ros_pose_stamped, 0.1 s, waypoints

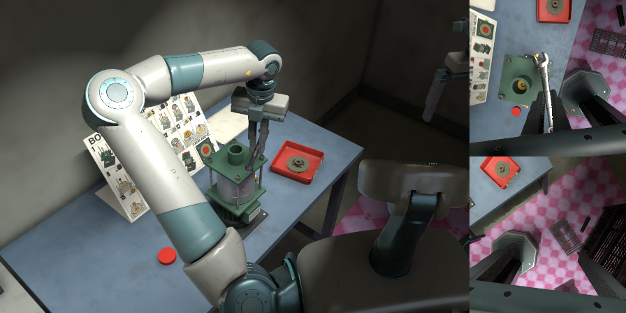R 455 -345 418, 0 0 -100, 0 -100 0, 128. L 489 145 334, 1 0 -100, -44 -90 -1, 13. Base. Camera -313 318 1088, 71 -10 -69, -14 -99 0
right_pose: {position: {x: 0.4549, y: -0.3449, z: 0.4184}, orientation: {x: 1.000, y: 0.000, z: 0.002, w: 0.000}}
right_gripper: {position: 0.1280}
left_pose: {position: {x: 0.4894, y: 0.1448, z: 0.3340}, orientation: {x: -0.974, y: 0.225, z: -0.004, w: 0.002}}
left_gripper: {position: 0.0125}
base: {forward: 0.0000, left: 0.0000, turn_left: 0.000}

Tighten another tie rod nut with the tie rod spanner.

right_pose: {position: {x: 0.4550, y: -0.3451, z: 0.4184}, orientation: {x: 1.000, y: 0.000, z: 0.000, w: 0.000}}
left_pose: {position: {x: 0.4340, y: 0.1303, z: 0.3236}, orientation: {x: -0.996, y: -0.092, z: -0.003, w: 0.000}}
left_gripper: {position: 0.0001}
